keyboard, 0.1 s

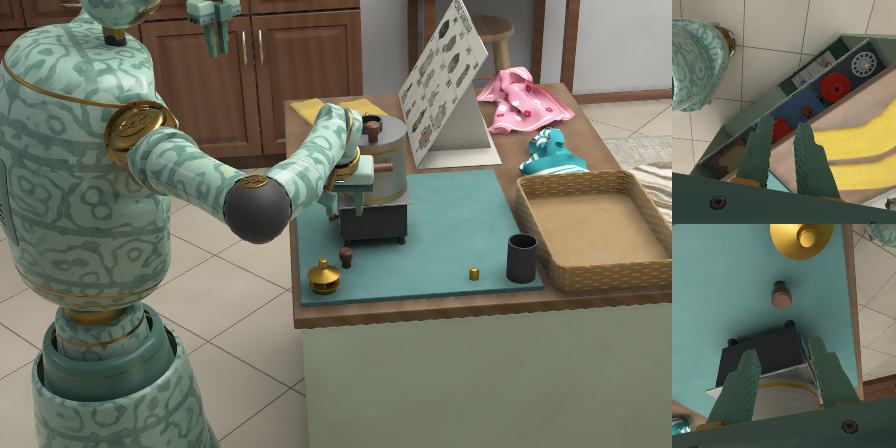R -22 874 1533, 3 92 39, -100 0 6, 42. L -295 766 2073, -1 100 0, 74 1 68, 19. Base. Camera 1024, -2 51 86, 100 4 0

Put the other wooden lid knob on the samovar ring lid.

R> f18 w5 i2 q2
